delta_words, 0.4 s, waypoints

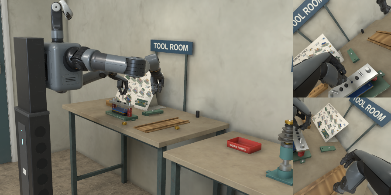R 61 378 2028, 1 100 0, 38 -1 92, 58, tips 16 9 124, 27 84 125, 6 84 125, -13 40 67. L -153 429 2219, 4 100 3, -77 5 -64, 3, tips 17 -38 124, 24 -57 124, 6 -58 125, -14 -43 56. Base. Camera 1393, 0 20 98, 100 -1 0

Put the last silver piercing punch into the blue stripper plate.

R near 1 tipaway 0 open 1t500500500i500500500m500501500r500500500 L left 3 down 14 near 2 tipaway 0 close 3t501489496i500505498m500506497r500500500 B500500500
